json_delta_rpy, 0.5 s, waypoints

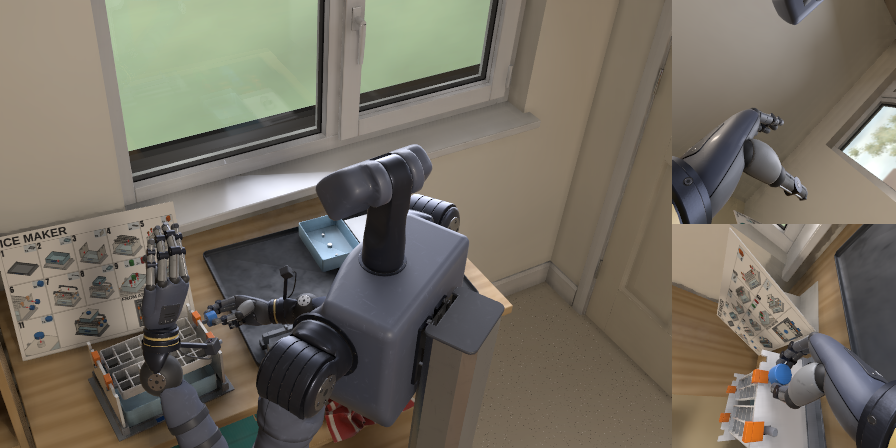R 524 -96 108, 43 90 1, 85 -40 -34, 25, tips 15 25 124, 24 65 125, 7 65 125, -10 43 56, -22 41 51. L 393 168 589, 73 -49 47, 56 4 -83, 96, tips 15 12 123, 21 -106 124, 4 -106 125, -13 -107 122, -28 -104 102. Base. Camera -402 930 1532, 39 -66 -64, -85 -53 3

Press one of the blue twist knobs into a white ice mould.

{"right": {"position": {"x": 5.4, "y": 11.6, "z": 0.5}, "rotation": {"roll": -0.1, "pitch": 0.0, "yaw": 0.0}, "grip": 0.11, "thumb": {"thumb_x": 1.7, "thumb_y": 19.1, "thumb_z": -5.5}, "index": {"index_x": -0.9, "index_y": -9.5, "index_z": -3.2}, "middle": {"middle_x": -0.6, "middle_y": -9.5, "middle_z": -4.3}, "ring": {"ring_x": -0.1, "ring_y": 0.3, "ring_z": -0.3}, "little": {"little_x": 0.4, "little_y": 0.0, "little_z": 0.1}}, "left": {"position": {"x": -0.1, "y": -0.1, "z": 0.1}}, "base": {"forward": -0.1, "left": -0.1, "turn_left": 0.0}}
